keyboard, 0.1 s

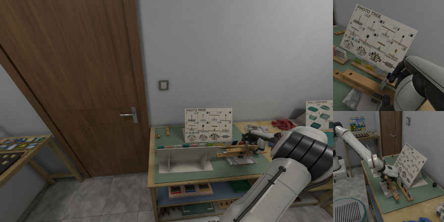R 573 646 530, -26 96 -1, -11 -2 99, 23, tips 24 36 155, 24 97 157, 9 62 105, -14 57 94, -30 56 83. Base. Camera 775, 0 53 85, 100 0 0

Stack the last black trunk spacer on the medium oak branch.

> little 0 -1 1
